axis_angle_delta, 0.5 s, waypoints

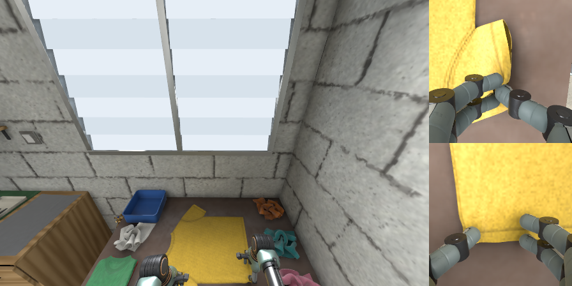R 465 -164 30, 4 11 -99, 100 0 4, 40, tips 0 -29 145, 12 28 147, -12 27 147. L 382 150 52, 3 -23 -97, -100 0 -3, 0, tips 0 3 141, 12 -6 145, -12 -7 145. Base. Head 0 28. Camera 144 0 880, 88 0 -47, 0 -100 0

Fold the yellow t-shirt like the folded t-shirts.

right position: 0.2 0.0 0.0; rotation: -0.98 -0.19 0.01 1.9; gripper: 4.2; thumb: 0.0 0.0 0.0; index: 0.0 0.2 -0.1; middle: 0.0 0.1 -0.1
left position: 0.0 0.0 0.0; thumb: 0.0 -1.9 -1.3; index: 0.0 1.9 -1.0; middle: 0.0 2.0 -1.0
base: 0.0 0.0 0.0
head: 0.0 0.1
